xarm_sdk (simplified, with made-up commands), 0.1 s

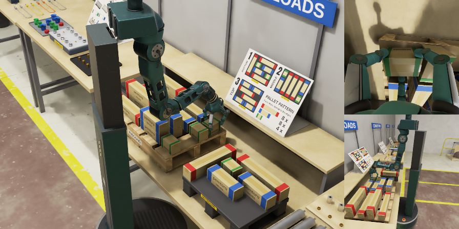R 448 108 158, 0 0 -100, -99 15 0, 73, tips 0 -43 153, 35 20 153, -44 26 152. Base. Camera -377 -1626 1520, 27 78 -56, 94 -33 -1
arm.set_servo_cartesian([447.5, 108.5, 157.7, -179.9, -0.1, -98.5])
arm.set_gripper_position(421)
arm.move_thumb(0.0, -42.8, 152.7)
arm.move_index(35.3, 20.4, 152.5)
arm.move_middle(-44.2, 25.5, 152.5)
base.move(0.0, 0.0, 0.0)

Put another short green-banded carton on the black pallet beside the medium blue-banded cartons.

arm.set_servo_cartesian([447.6, 108.6, 159.6, -179.9, -0.1, -98.5])
arm.set_gripper_position(167)
arm.move_thumb(0.0, -25.5, 148.1)
arm.move_index(15.6, 9.2, 146.0)
arm.move_middle(-16.3, 9.6, 146.0)
